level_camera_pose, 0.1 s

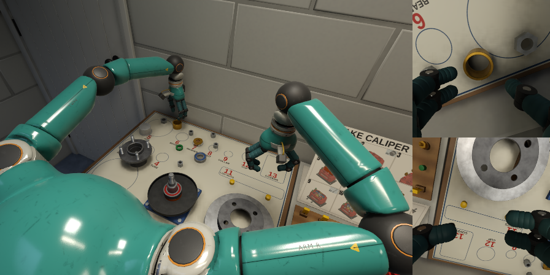R 198 494 418, 0 100 -1, -100 0 10, 47, tips 0 -33 129, 12 31 130, -12 31 130. L -106 630 854, 0 100 0, -61 0 79, 52, tips 0 35 146, 12 -34 147, -12 -34 147. Base. Camera 710, 3 67 74, 100 -5 0
R550623354500600499400500510047t500500500i500500500m500500500 L473658463500600500439500579052t500500500i500500500m500500500 B500500500

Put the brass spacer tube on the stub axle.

Rm500499500 Li500499500m500499500
